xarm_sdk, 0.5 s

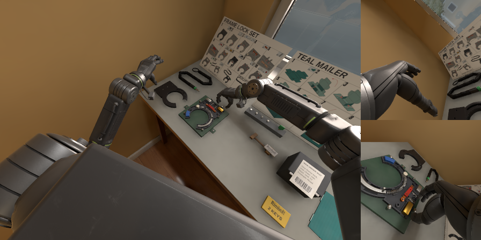R 598 3 847, 2 1 -100, 42 91 1, 36, tips 13 15 105, 20 64 106, 5 64 106, -8 34 55, -18 33 49. L 520 312 997, 70 0 -71, -71 -1 -70, 81, tips 13 10 103, 18 -89 104, 3 -90 105, -11 -90 102, -24 -88 86. Base. Camera 117 29 1367, 49 22 -84, 40 -91 0
right.set_servo_cartesian([597.8, 3.3, 846.6, 179.2, 0.8, 155.3])
right.set_gripper_position(380)
right.move_thumb(12.7, 15.0, 104.5)
right.move_index(19.6, 63.5, 105.7)
right.move_middle(5.0, 63.8, 105.8)
right.move_ring(-8.0, 34.1, 55.0)
right.move_little(-18.1, 33.0, 49.1)
left.set_servo_cartesian([520.4, 311.8, 997.3, -135.3, -0.3, -89.7])
left.set_gripper_position(850)
left.move_thumb(12.6, 10.4, 103.3)
left.move_index(17.7, -89.1, 104.2)
left.move_middle(3.3, -89.6, 105.2)
left.move_ring(-10.5, -90.1, 102.1)
left.move_little(-23.6, -87.9, 85.7)
base.move(0.0, 0.0, 0.0)

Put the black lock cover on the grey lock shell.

right.set_servo_cartesian([608.9, -1.5, 854.5, 179.2, 0.7, 155.3])
right.move_thumb(12.6, 15.1, 104.5)
right.move_index(19.6, 63.4, 105.7)
right.move_middle(4.9, 63.2, 105.8)
right.move_ring(-8.0, 34.0, 54.5)
right.move_little(-17.9, 33.0, 49.2)
left.set_servo_cartesian([520.5, 311.9, 997.3, -135.3, -0.3, -89.7])
base.move(0.0, 0.1, 0.0)
